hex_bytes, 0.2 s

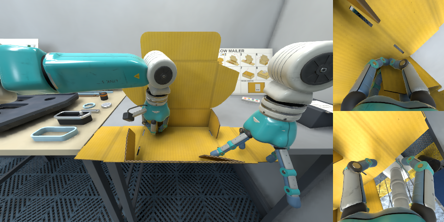R 211 238 195, -1 100 0, 2 0 -100, 124, tips 0 -40 122, 45 0 123, 0 97 107, -98 0 106. L -42 252 326, -11 97 20, -99 -13 5, 1, tips 0 7 123, 6 0 122, 0 -8 123, -7 0 120. Base. Head 0 29. Camera 1088, 0 48 88, 100 0 0

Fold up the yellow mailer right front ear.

8078168158008008000448008008008008008008008008007E38007EF800800800800800800FFF800800800800800800800800800800800800800800800800800
